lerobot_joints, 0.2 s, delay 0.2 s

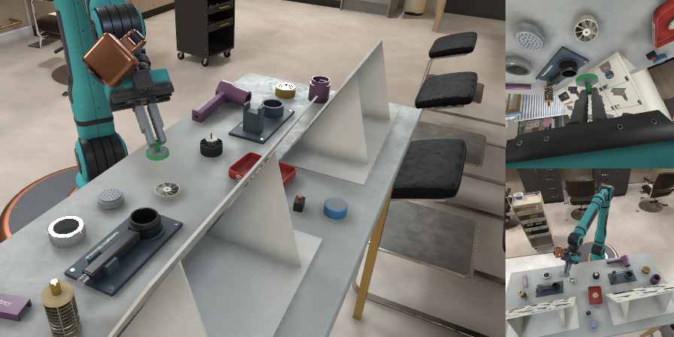R joints 50 -18 121 3 29 -3, 433 -436 137, 49 -55 -67, 75 66 1, 8. Camera 726 -1110 537, -14 83 -54, 98 19 4
{"j1.pos": 50.1, "j2.pos": -17.6, "j3.pos": 120.9, "j4.pos": 2.7, "j5.pos": 29.0, "j6.pos": -2.6, "grip.pos": 8}

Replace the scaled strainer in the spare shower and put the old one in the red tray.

{"j1.pos": 54.3, "j2.pos": -9.5, "j3.pos": 117.4, "j4.pos": 1.4, "j5.pos": 24.3, "j6.pos": -1.9, "grip.pos": 0}
